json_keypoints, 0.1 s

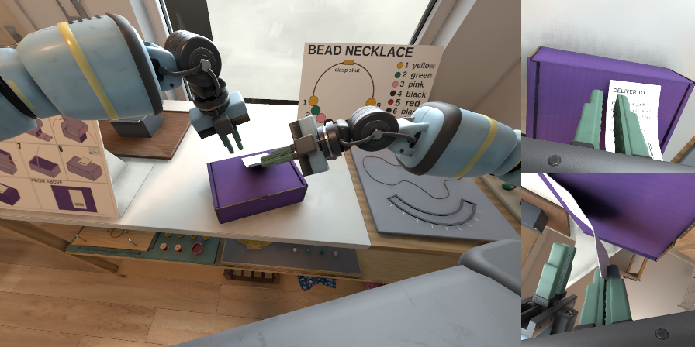R 491 -96 961, 26 84 -47, -82 -7 -57, 0. L 568 -32 951, 6 -23 -97, 7 -97 23, 13. Base. Head -13 49. Camera 205 -17 1261, 64 -14 -76, -22 -98 0
{"right": {"points": [460.4, -197.3, 1017.6, 499.6, -95.5, 966.7, 483.1, -96.9, 955.2]}, "left": {"points": [561.3, -4.7, 1067.8, 569.2, -48.4, 955.0, 567.0, -16.1, 947.3]}, "base": [0.0, 0.0, 0.000], "head": [-0.220, 0.859]}

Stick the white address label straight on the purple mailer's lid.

{"right": {"points": [448.7, -198.3, 997.4, 487.6, -96.4, 946.4, 471.3, -97.8, 934.9]}, "left": {"points": [558.1, -33.8, 1064.8, 562.7, -73.9, 951.0, 560.8, -47.4, 944.8]}, "base": [0.1, -0.1, 0.000]}
